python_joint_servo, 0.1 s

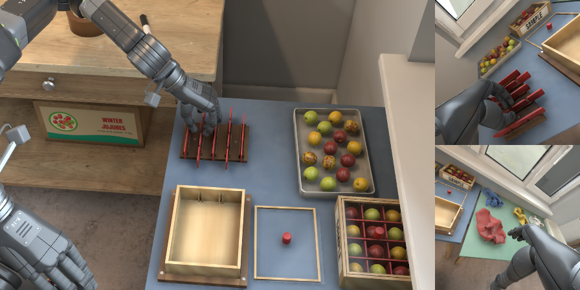R joints 126 32 -82 122 -97 100 -87, 429 -75 267, 0 0 -100, 100 -9 0, 96, tips 15 -12 123, 21 106 124, 4 106 125, -13 107 122, -28 104 102. L joints -51 85 54 122 54 -60 54, 437 449 50, 0 0 -100, -96 -29 0, 12, tips 15 -33 124, 24 -60 125, 7 -60 125, -10 -40 66, -21 -39 60. Torso joints 166. Camera 801 -382 1034, -24 61 -76, 93 36 0
right.servo_j([2.202, 0.567, -1.425, 2.137, -1.698, 1.746, -1.519])
right.gripper.move(0.096)
right.move_thumb(0.015, -0.012, 0.123)
right.move_index(0.021, 0.106, 0.124)
right.move_middle(0.004, 0.106, 0.125)
right.move_ring(-0.013, 0.107, 0.122)
right.move_little(-0.028, 0.104, 0.102)
left.servo_j([-0.893, 1.476, 0.945, 2.123, 0.949, -1.045, 0.936])
left.gripper.move(0.012)
left.move_thumb(0.015, -0.033, 0.124)
left.move_index(0.024, -0.060, 0.125)
left.move_middle(0.007, -0.060, 0.125)
left.move_ring(-0.010, -0.040, 0.066)
left.move_little(-0.021, -0.039, 0.060)
torso.move(0.166)

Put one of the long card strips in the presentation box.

right.servo_j([2.204, 0.567, -1.423, 2.137, -1.695, 1.748, -1.520])
left.servo_j([-0.826, 1.473, 0.859, 2.121, 0.927, -1.033, 0.947])
left.move_ring(-0.010, -0.041, 0.066)
left.move_little(-0.021, -0.040, 0.060)
